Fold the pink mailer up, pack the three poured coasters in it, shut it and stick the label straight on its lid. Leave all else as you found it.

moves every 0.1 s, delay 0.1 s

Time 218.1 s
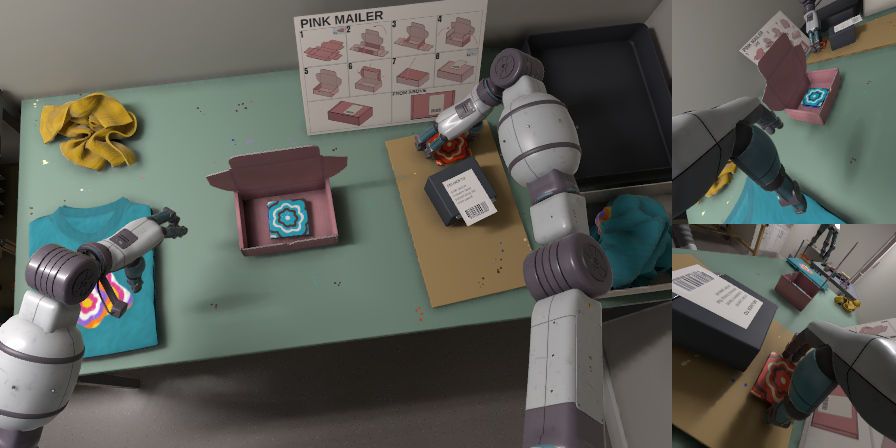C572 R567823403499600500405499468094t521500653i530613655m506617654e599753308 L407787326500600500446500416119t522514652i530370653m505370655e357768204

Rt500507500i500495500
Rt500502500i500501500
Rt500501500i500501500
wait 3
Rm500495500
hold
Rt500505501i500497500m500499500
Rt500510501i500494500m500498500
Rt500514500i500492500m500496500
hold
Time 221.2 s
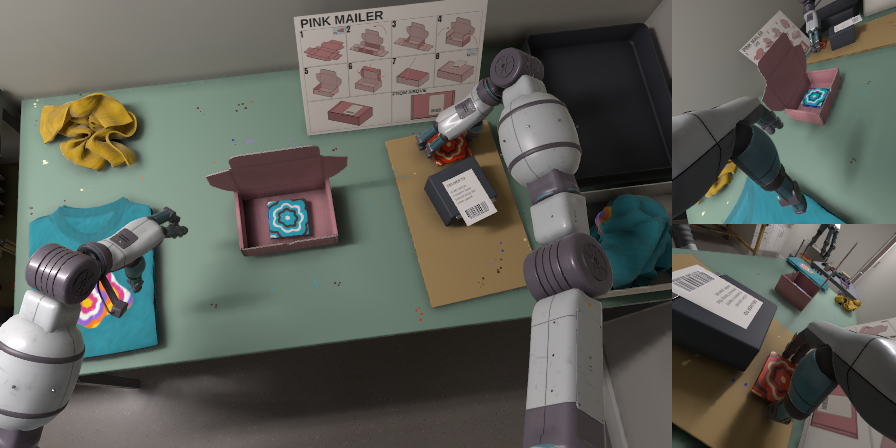C572 R567823403499600500405499468085t522506653i530612654m506612654e599753308 L407787326500600500446500416119t522514652i530370653m505370655e357768204

R500491500
R500489499i500494500e507495499
R500489499
R500492500i500493500
Rt501512500
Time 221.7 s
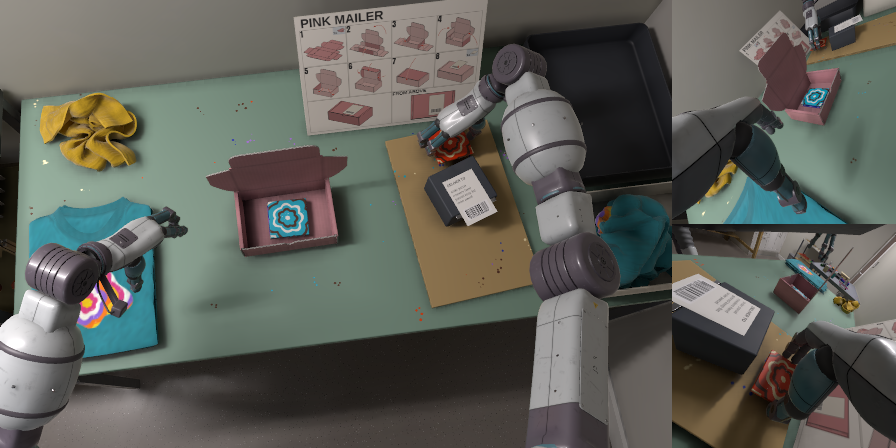C572 R567818403499600500405500468085t522507653i530612654m506613654e602752308 L407787326500600500446500416119t522514652i530370653m505370655e357768204

hold
R500500500
R500498500
R500486500
R500472500
R501457500
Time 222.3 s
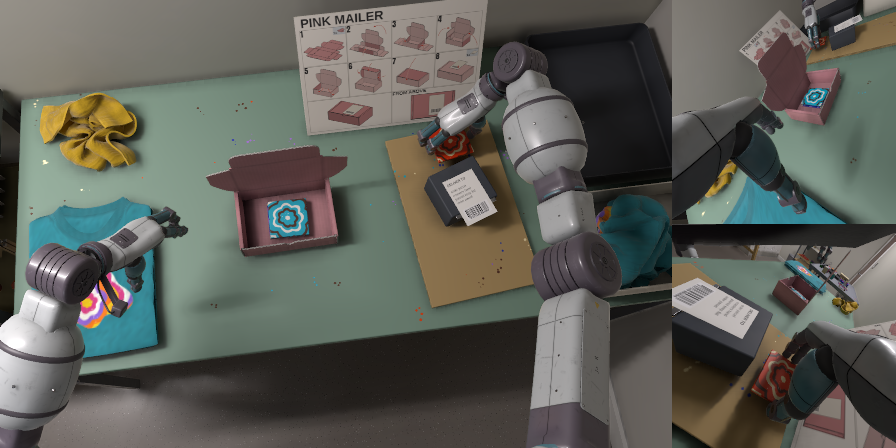C572 R567816403499600500405499468085t522507653i530612654m506613654e603751308 L407787326500600500446500416119t522514652i530370653m505370655e357768204

R499452497
R488457486500501500500e525497491
R478471472500503500500e532509483
R470487461499503501500e532519477
R466496457499504501500
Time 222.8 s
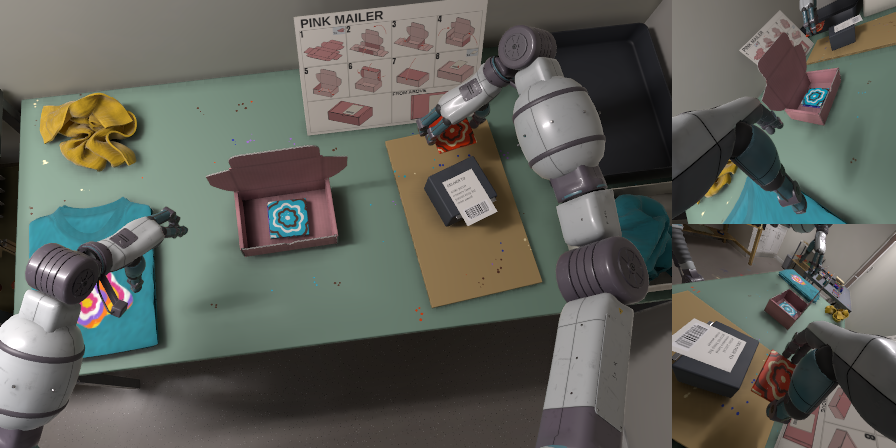C572 R563796398500600501405500470085t522507653i530612654m506613654e614749304 L407787326501600500446500416119t522514652i530370653m505370655e357768204

R464503455499504501500
R463502456500504501500
R463502456499504502500
R462503455499504502500
R460503458499504501500e509513487
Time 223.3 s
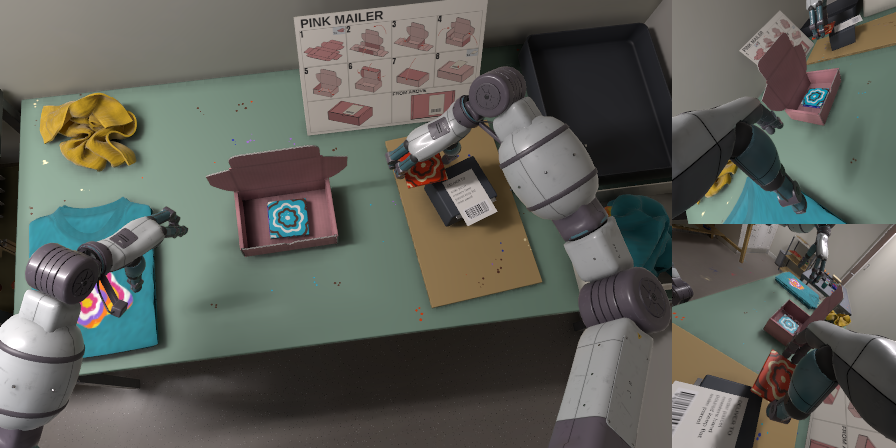C572 R544795376500600501403500476085t522507653i530612654m506613654e625760293 L407787326500600500446500416119t522514652i530370653m505370655e357768204

R457502462499504501500
R452501469499504501500
R448501475500504501500
R444500483500503501500
R443499490500503501500
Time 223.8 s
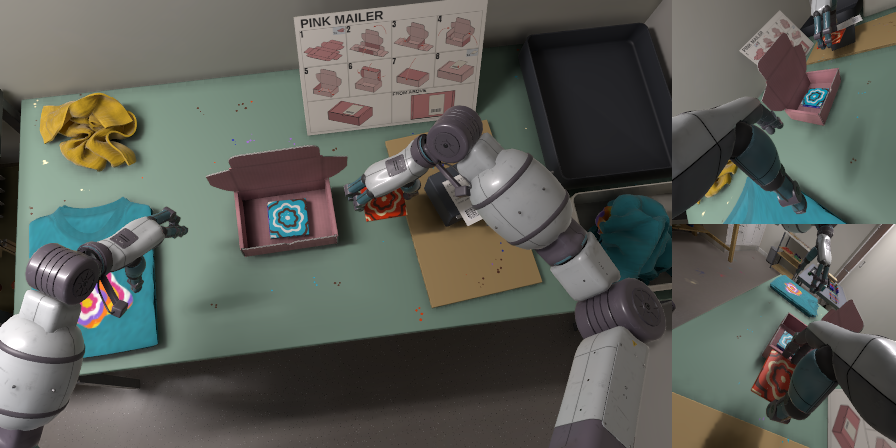C572 R521795358500600500401500484085t522507653i530612654m506613654e624766290 L407787326500600500446500416119t522514652i530370653m505370655e357768204

R443498494499503501500e465504516
R443499496500503501500
R443499497500503501500
R443499496500503501500
R443500497
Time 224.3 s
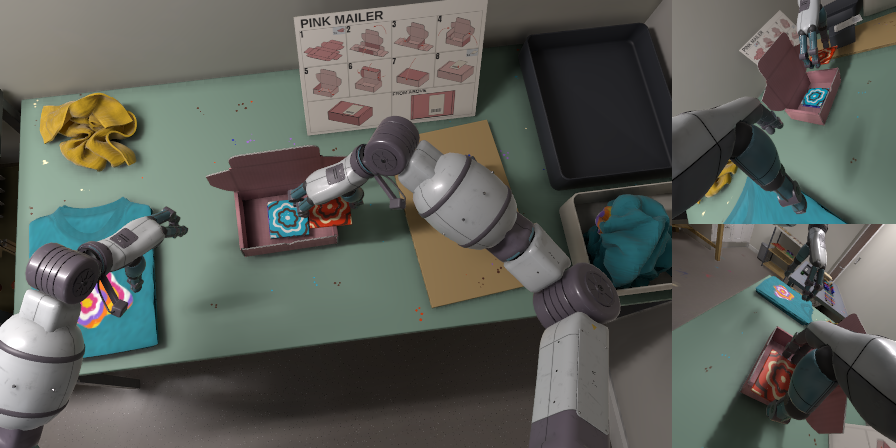C572 R492795354499600499401499489085t522507653i530612654m506613654e605769298 L407787326500600500446500416119t522514652i530370653m505370655e357768204

R447504499501502501500
R464514505
R483522510
R497518509
hold
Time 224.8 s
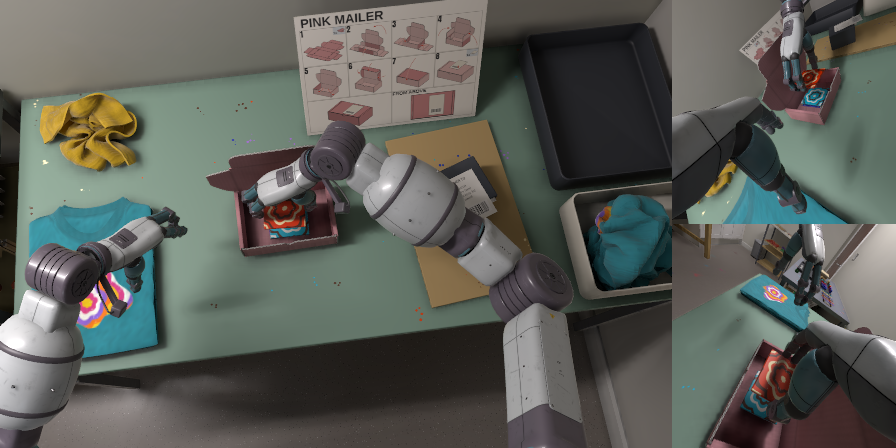C572 R470800356499600499400499492085t522507653i530612654m506613654e588771302 L407787326500600500446500416119t522514652i530370653m505370655e357768204

R501500500
hold
hold
hold
R500500501
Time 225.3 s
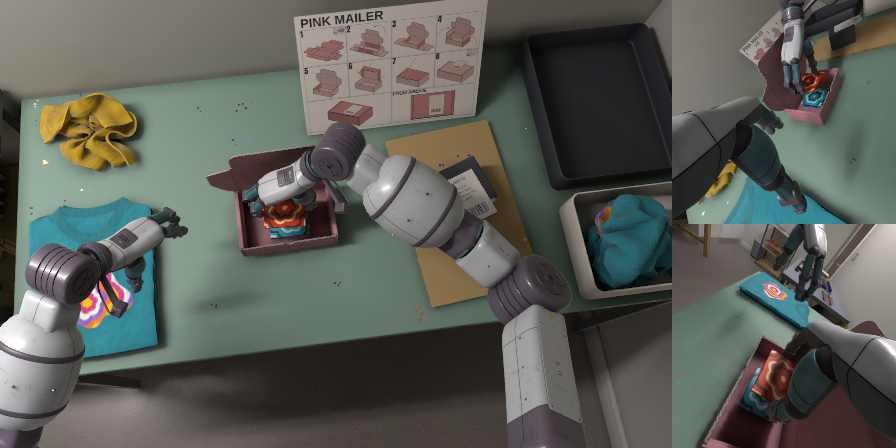C572 R470802356498600500400498492085t522507653i530612654m506613654e587772302 L407787326500600500446500416119t522514652i530370653m505370655e357768204

hold
hold
hold
R500510500500501500500
R500521501e501505497
R500530501
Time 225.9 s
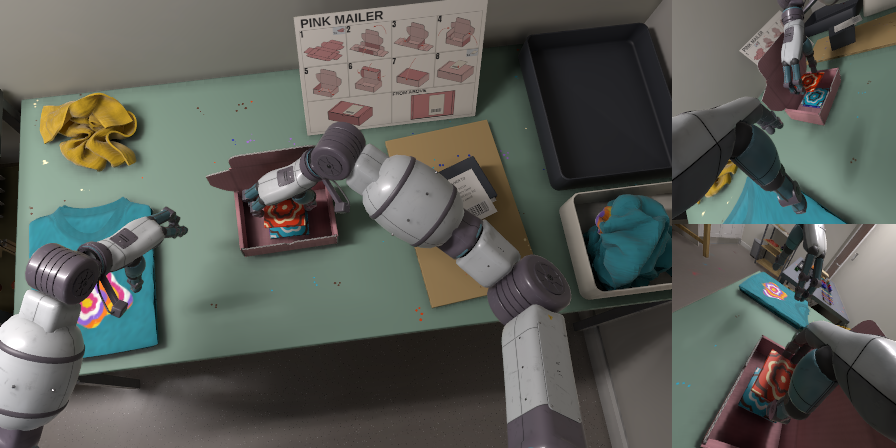C572 R470803357498600500400498492085t522507653i530612654m506613654e587772301 L407787326500600500446500416119t522514652i530370653m505370655e357768204

R500529502
R500526501
R500519500
R500515499
R500513499
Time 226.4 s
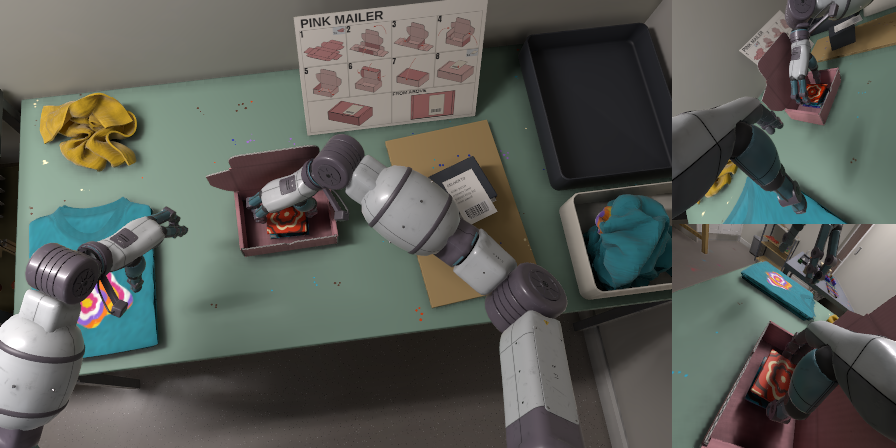C572 R470817357498600500400498493085t522507653i530612654m506613654e587777299 L407787326500600500446500416119t522514652i530370653m505370655e357768204

R500508500
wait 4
Rt501509500i500494500m500498500
Rt500503500i500498500m500499500
Rt500499500i500501500m500501500
hold
Rt500499500i500501500m500501500
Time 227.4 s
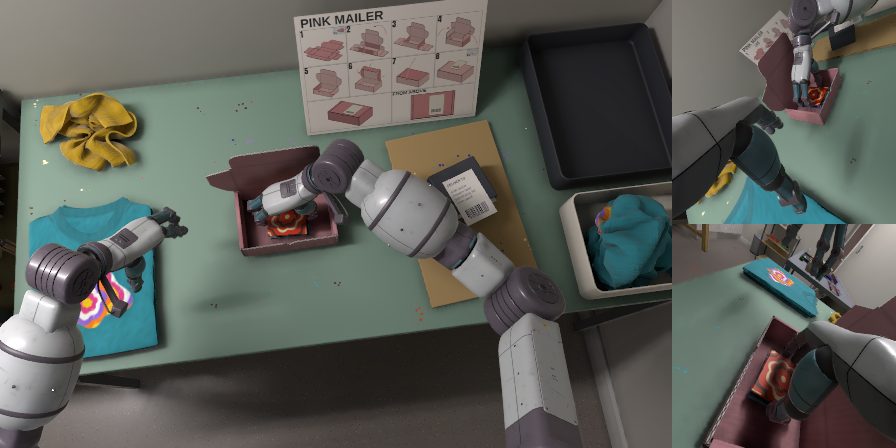C572 R470820357498600500400498493088t522505653i530614654m506614654e587778298 L407787326500600500446500416119t522514652i530370653m505370655e357768204

Rt500499500i500501500m500501500
Rt500497500i500503500m500503500
Rt500493500i500505500m500506500
Rt500491500i500507500m500509500
Ri500505501m500506500
R500499500500500499500i499502501m500502500
Rt499499500m500499500
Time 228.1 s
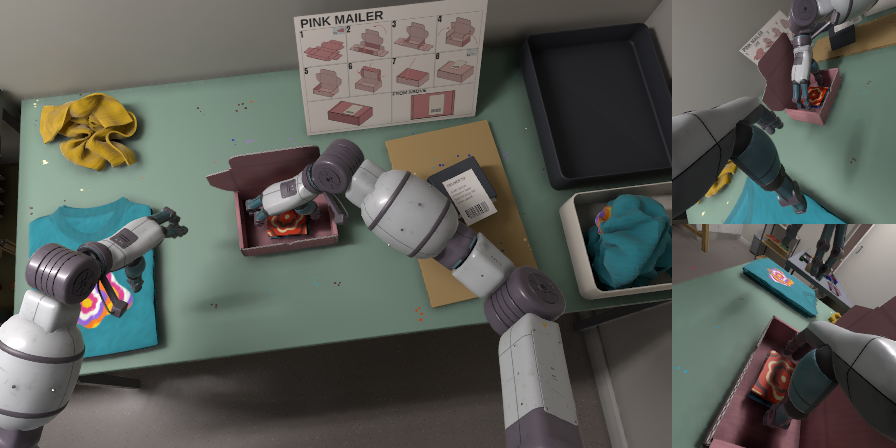C572 R470820357498600500400498493107t522495653i530623654m506623654e587778298 L407787326500600500446500416119t522514652i530370653m505370655e357768204

hold
Ri500499500
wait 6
R501487498t500505500i500496500m500496500 L504493504499497501500t500497501i500503501m500503500
R502472496t500509500i500493500m500492500 L508486509499495501500t500494501i500507501m500507500
R504456494501500501500t500511500i500491500m500490500 L513476514499493501500t500491501i500510501m500509500
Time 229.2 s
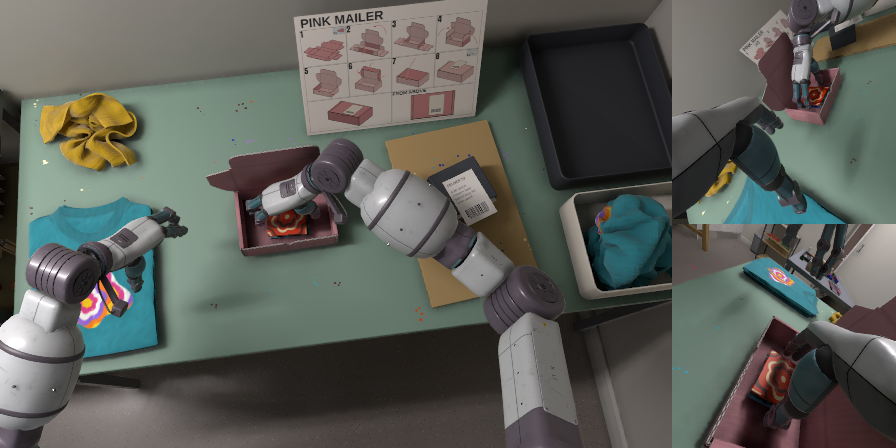C572 R470819357499600500400499493104t521496653i530620655m506621654e587778298 L407786326500600499448500415119t522513652i530371654m505371655e357768205

R510454492502500502500t500510500i500490500m500490500 L515472517499491501500t499490500i500510500m500510500
R525464492504499505500t500510500i500490500m500490500 L517468519499490501500t499490500i500509500m500510500
R541481494507498507500t500511500i500489500m500489500e549501484 L518469519498490501500t500490500i500509500m500511500
R551499496509497509500t500511500i500489500m500489500e558508473 L521470520498490501500t500489500i500510500m500511500
R551509498509497510500t500511500i500489500m500489500 L523472522499489501500t500489500i500510500m500511500
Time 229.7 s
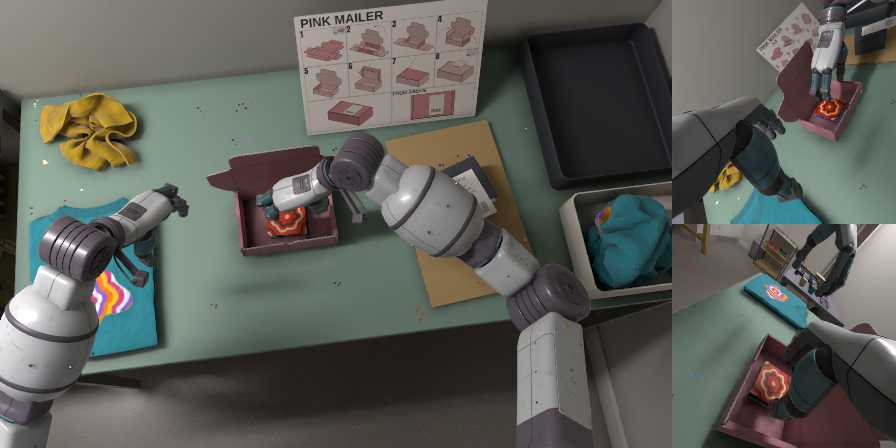C572 R479800353493600507401494491070t521513653i529603655m506604654e600774297 L415772334499600497461497408090t521497653i530388655m506387655e360767221

R542519498507498508500t500509500i500490500m500489500 L525476523499489501500t500489500i500510500m500510500
R529524499505498506500t500509500m500490500 L527481524499490501500t500490500i500510500m500510500
R515526499503499503500t500507500i500495500m500496500 L528486525500490501500t500490500i500511500m500511500
R506525501t500502500i500496500m500496500 L530490525500490500500t500491500i500511500m500511500
R501524500t500498500i501500500m499500500 L531492525500490500500t500491500i500506500m500505500
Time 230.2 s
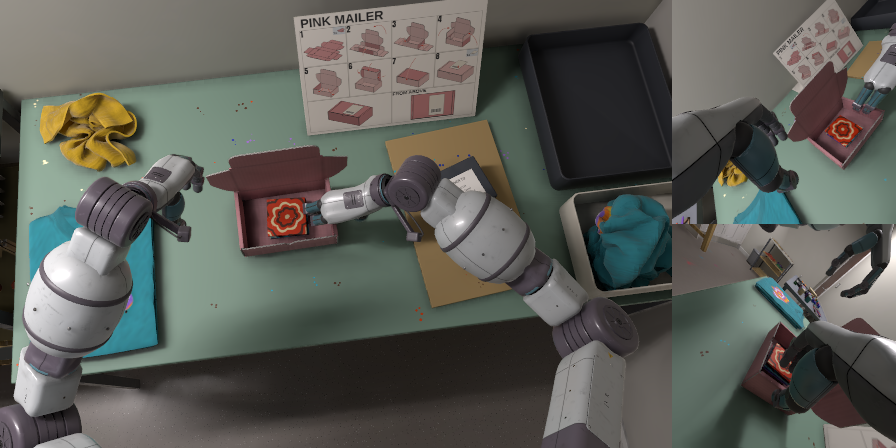C572 R497809353480596518403483486041t521528653i529589655m506588654e619780283 L428761346499600494479494402056t521481653i530404655m506404655e370766244

R500521500t500504499i500496499m500497499 L532492525500491501500t500492500i500505500m500505500
R500514499t500501500i500499500m500499500 L532493525501491501500t500497500i500504500m500504500
Rt500502500i500499500 L532493524501491500500t500497500
Rt501508499i500495499m500497500 L532493524500491500500t500496499i500505499m500502499
Rt500500501i500499500m500501500 L532493525500491500500t500499500i500501500m500501500
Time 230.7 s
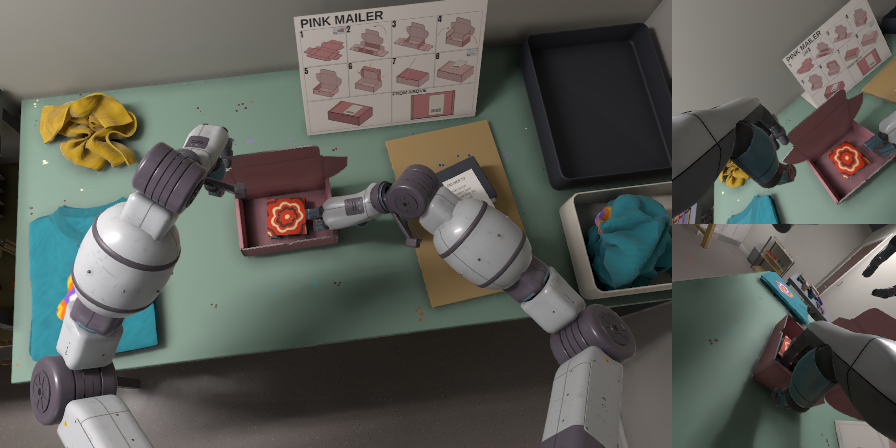C572 R498817353480596518402483486037t521529653i530586654m506586654e619783280 L445757359500600494496494400037t521471653i530414655m506414655e384766263

Ri500501500m500501500 L532493525501491501500i500499500
Rt499496501i500503501 L530494523501491501500
Rt500499500 L525494519501492500500
L519495514501494500500
L510497508
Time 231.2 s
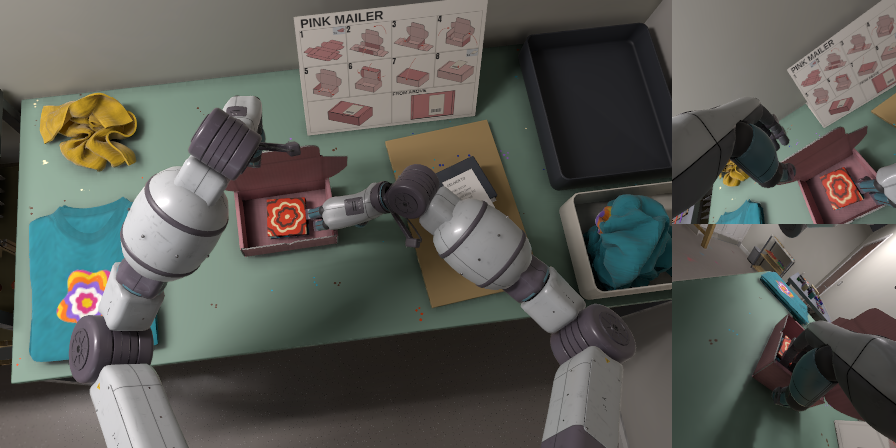C572 R498817353481596518402483486036t521530654i530586655m506586654e619783280 L460754371500600493512493401035t521470653i530414655m506415655e400762278

hold
L499501500500500500500
hold
hold
hold
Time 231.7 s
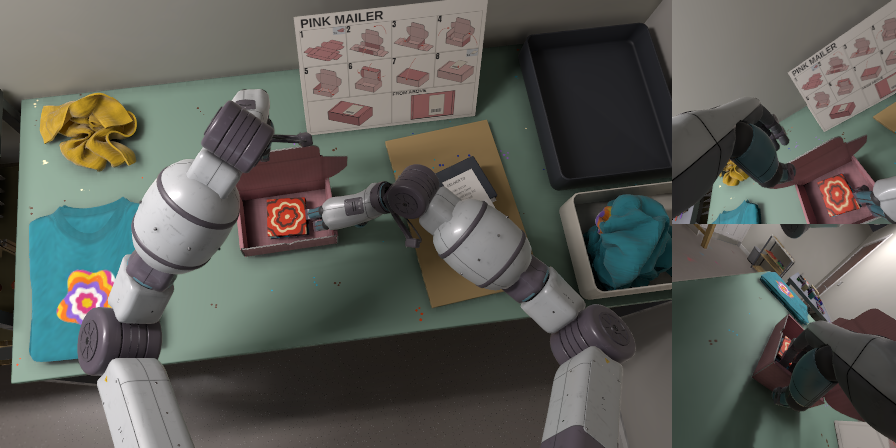C572 R498817353481596518402483486036t521530654i530586655m506586654e619783280 L463753373500600494515494401035t521470653i530414655m506415655e402762280

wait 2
L501511501499501499500
L501522502498501499500
L501528502
R500500501 L500524501499500500500
L500523500
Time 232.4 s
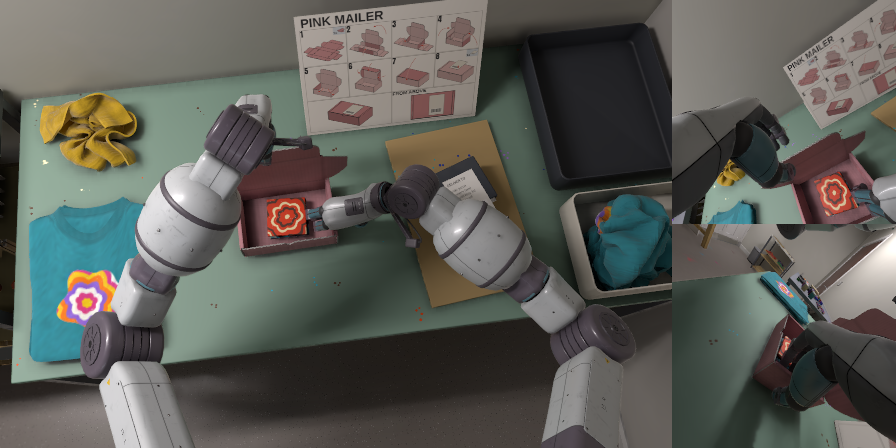C572 R498817353481596518402483486036t521530654i530586655m506586654e619783280 L463760373501600492514492401035t521470653i530414655m506415655e403765278

L500521500
L500514500
L500505500
L500499500
hold
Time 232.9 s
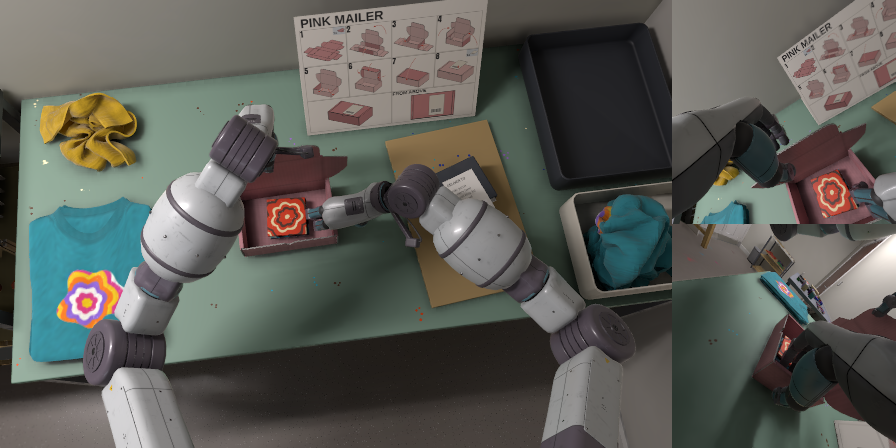C572 R498817353481596518402483486036t521530654i530586655m506586654e619783280 L463768373501600491514491401035t521470653i530414655m506415655e402769275

Rt500503500i500498500m500499501 Lt500498500i500502500m500502500
Rt500506500i500494500m500496501 Lt500495500i500505500m500505500
Rt500506500m500495500 Lt500495500i500505500m500505500
Rt500505500i500494500m500494500 Lt500495500i500505500m500505500
Rt500505500i500494500m500494500 Lt500496500i500505500m500505500
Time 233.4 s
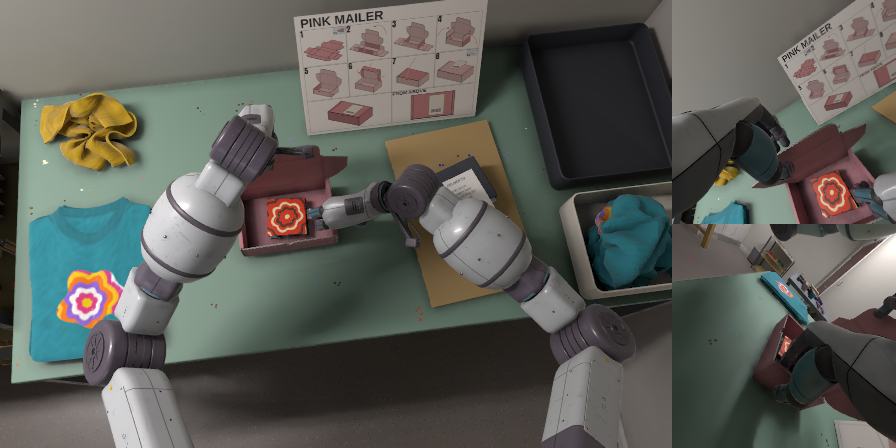C572 R498817353481596518402483486025t522536654i530581655m506582655e619783280 L463768373501600491514491401026t521465653i530419655m506419655e402769275

Rt500505500i500494500m500494500 Lt500496500i500505500m500505500
Rt500505500i500494500m500494500 Lt500496500i500505500m500506500
Rt500505500i500494500m500494500 Lt500496500i500506500m500506500
Rt500505500i500494500m500494500 Lt500496500i500506500m500506500
Rt500505499i500498499m500499499 Lt500495500i500506500m500506500
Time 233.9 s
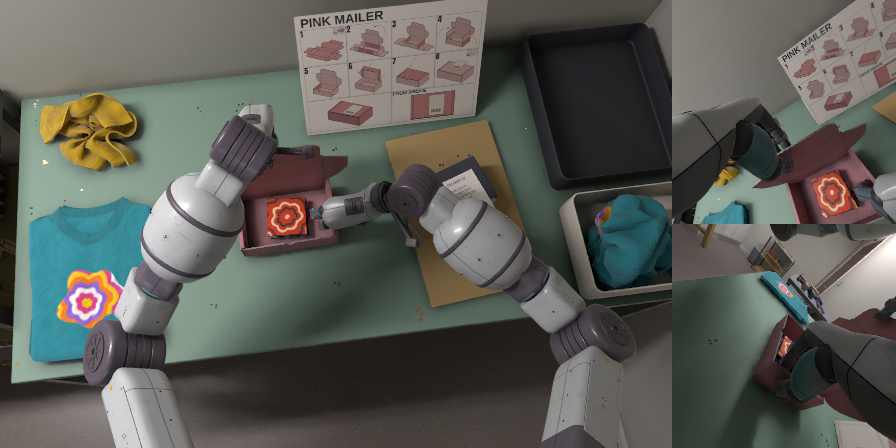C572 R498817353480596518402483486009t522543654i530572655m506573655e619783280 L463768373501600491514491401011t522459653i530427655m506428655e402769275

Rt500502499i500497499m500498499 Lt500495500i500506500m500506500
Rt500509497i500492497m500495498 Lt500495500i500506500
Rt501517494i500486495m500492497 Lt500495500m500501500
Rt502523492i499483494m500491496 Lt500492497i500506497m500503498
Lt501484494i500510495m501506497
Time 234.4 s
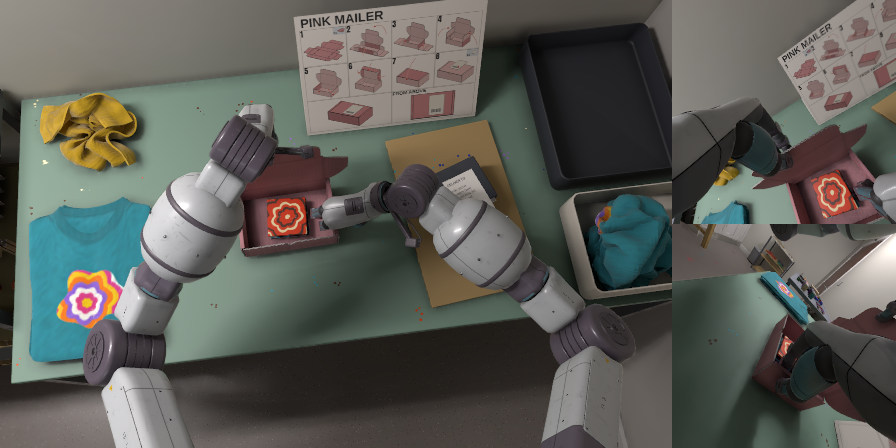C572 R498817353481596518402483486005t522545653i530570655m506571655e619783280 L463768373501600491514491401000t522454654i530434656m506434655e402769275

Lt502477491i499515493m501509496
hold
Li499515494m500509496
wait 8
L500500499501500500500
L500500496507500501500
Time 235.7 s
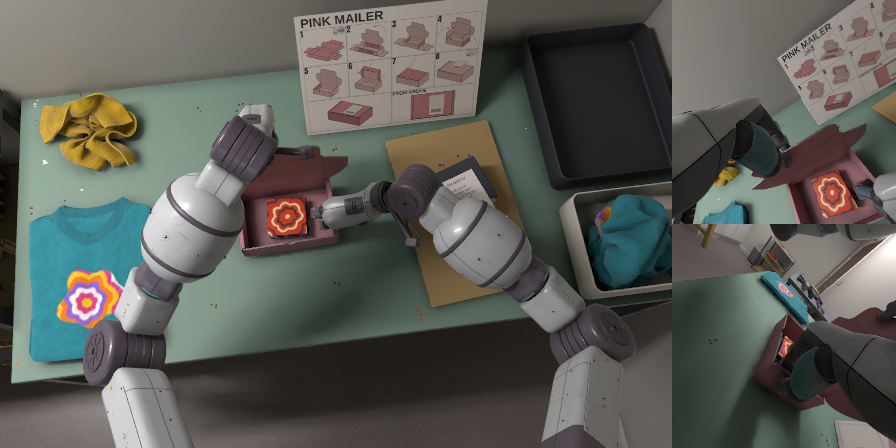C572 R498817353481596518402483486004t521546653i529570655m505571655e619783280 L463768373501600492514492401000t521453653i529435654m505435655e402769275

L501500492513500502500e485510482
L501501489517500502500e482513476
L501502489518500502500
L502503489518500502500
L502504489518500503500
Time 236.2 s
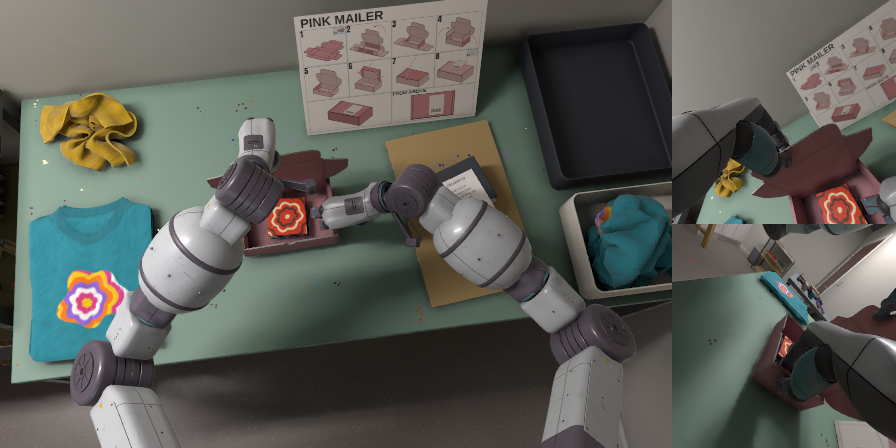C572 R498817353481596518402483486004t521546653i529570655m505571655e619783280 L464768370498599517514517402000t521453653i529435654m505435655e396774267

L502506489518500503500
L501507488518500502500
L501509488518500502500
L501512489519500502500
L501514490519500503500e491519466
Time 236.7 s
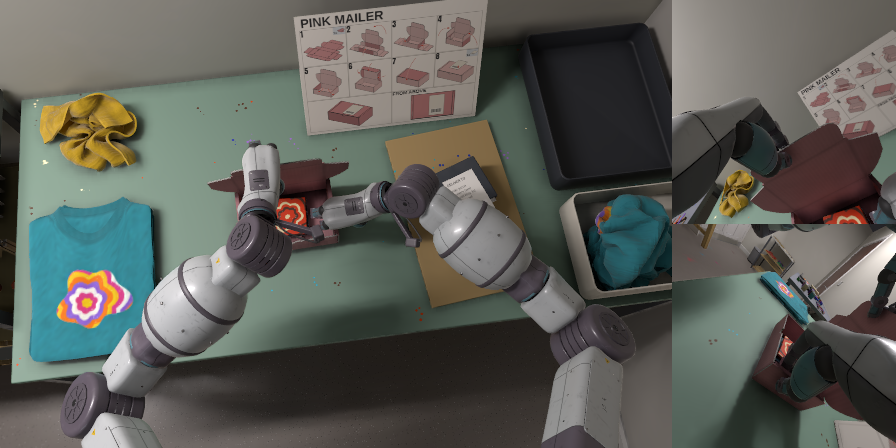C572 R498817353480596518402483486004t521546653i529570655m505571655e619783280 L464769366494588547512548413000t521452653i529434655m505434655e390783252

L501517490518500503500e493519465
L501521491517500502500e497521464
L500525493517500502500e501523462
L500529496518499502500e504524462
L499533499518499503500
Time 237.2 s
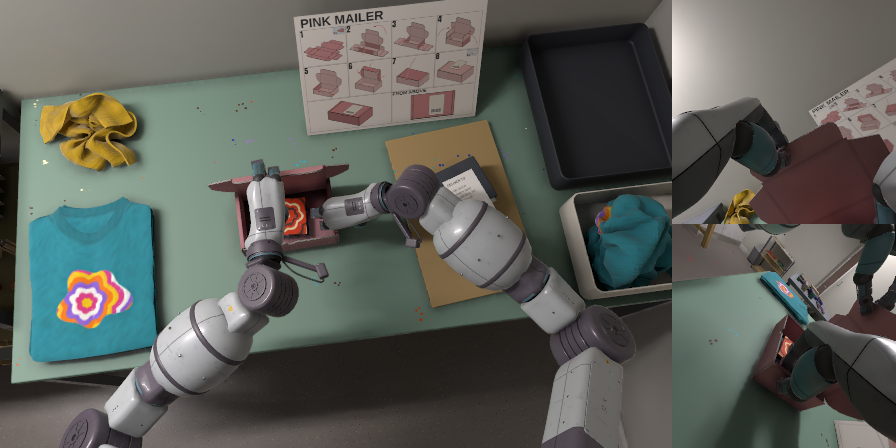C572 R498817353480596519402483486004t521546653i529570655m505571655e618783280 L465772361490567574509574434000t521450652i529433655m505433655e387792235

L499534501517500502500
L499530502515500502500
L500525502508500501500
hold
hold
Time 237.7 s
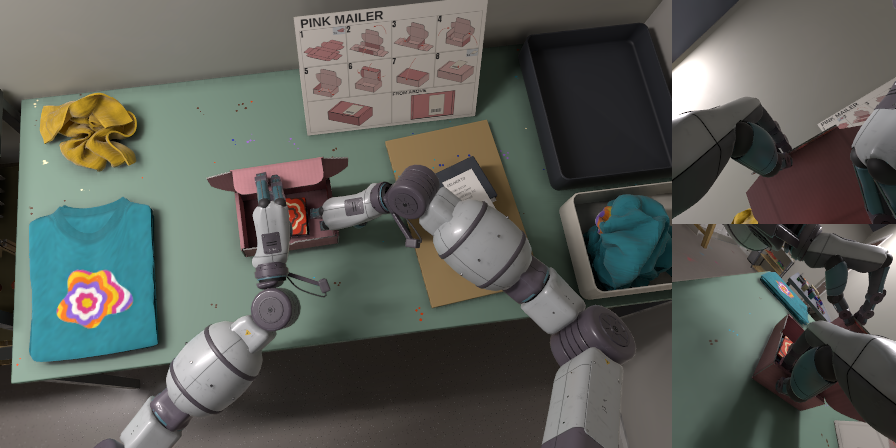C572 R498817353481596519402483486004t521546653i529570655m505571655e618783280 L465780360487544589505590456001t521454653i529433655m505431655e392802221

hold
hold
L499515503t502482494i500513495m501509497
L500516501494500498500t501494498i500505498m500503499
L500516500493500498500t500500499i500500499m500501500
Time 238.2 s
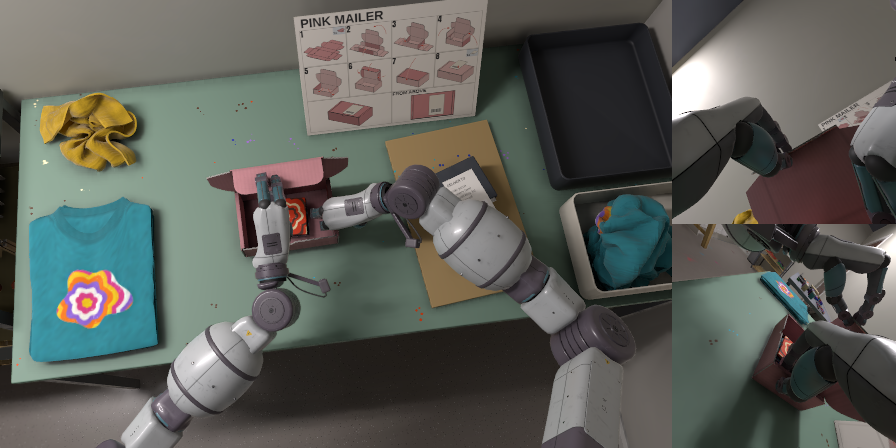C572 R498817353481596518402483486004t521546653i529570655m505571655e618783280 L465780360487544589505590457003t522454654i529432655m505431655e392803220

L500515499493501498500t500500499i500500499m500501500
L500512498493501498500t500498499i500501499m500502499
L501511497494501498500t500498500i500502500m500502499
L501509498494500498500t500499499i500500499m500502498
L501510499t500502499i500494499m501499498
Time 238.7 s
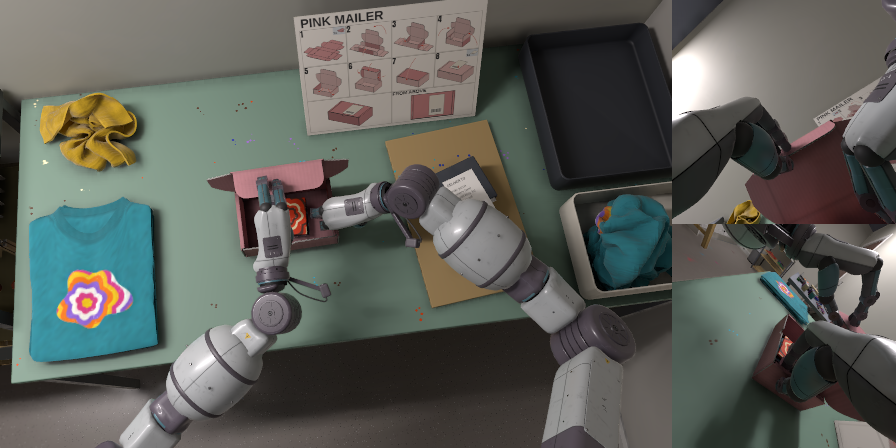C572 R498817353481596518402483486004t521546653i529570655m505571655e619783280 L466784358488550586506587451014t521460654i529428656m505424657e391803219

L500511504t500505498i501491498m501497497
L499514508t500508499i501489499m502495498e500500503
L499514511t500505500i501495500m502498498
L499514511t500501500i500499500m501502498
L500510508i500502500m501505498
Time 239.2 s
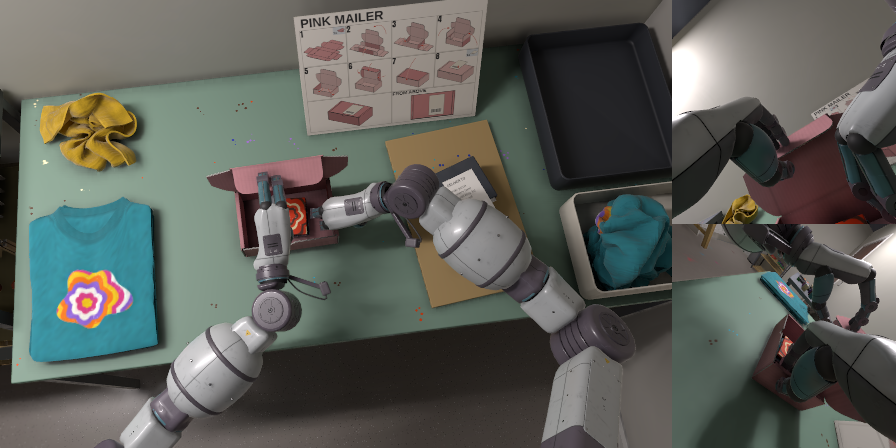C572 R498817353481596518402483486004t521546653i529570655m505571655e619783280 L465788360488552585507586449031t521466653i530416654m506413654e391803220

Lt500499500i500503500m500506499
hold
Li501504500m499504500
Lm499504500
hold
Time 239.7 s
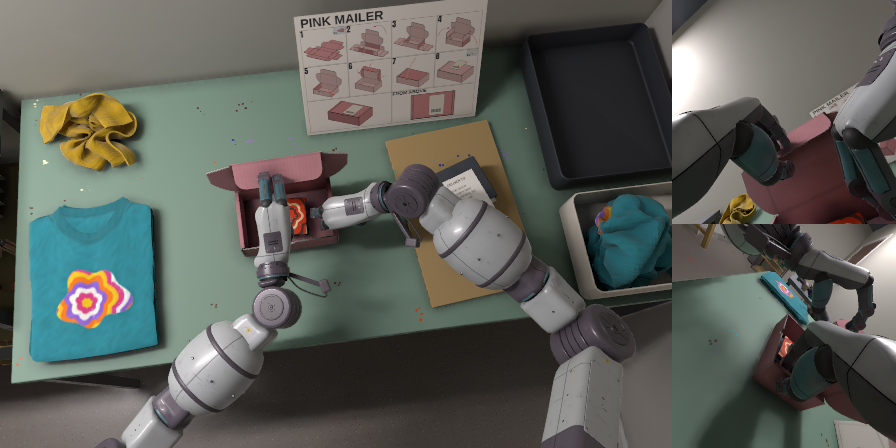C572 R498817353481596518402483486004t521546653i529570655m505571655e619783280 L465789361488552585507585448027t521465653i530418655m506418654e392803220

Lm500503500
hold
Lm500502500
Li499499500
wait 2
Rt502511496i500492497m501496498 L500499496t500502500i500497500m500499500
Rt500501500i500499500m500499500 L500495491
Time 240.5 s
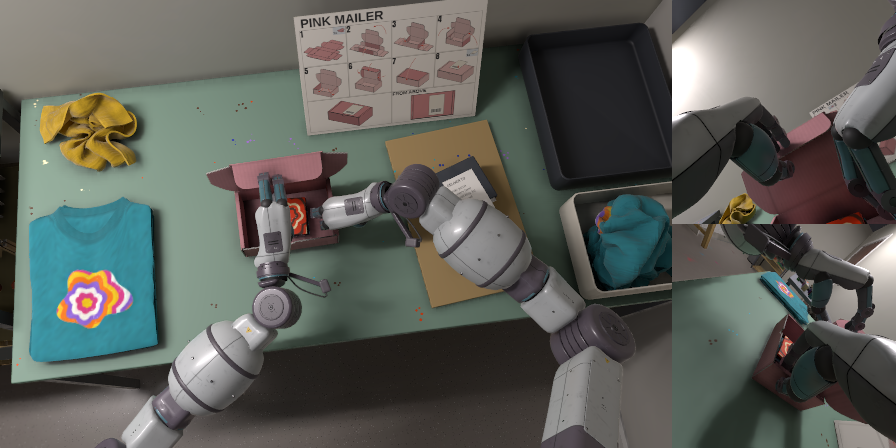C572 R498817353481596518402483486004t521546653i529570655m505571655e619783280 L466789361488552585507585448026t521465653i530419655m506419654e392803220

Rt500499500i500501500m500501500 L501491489m500498500
L501489490
Rt500500499i500501500m500501500 L501487491e495495501
Rt500499500m500501500 L501486493
Rt500496500i500505500m500505500 L501485493m501501500
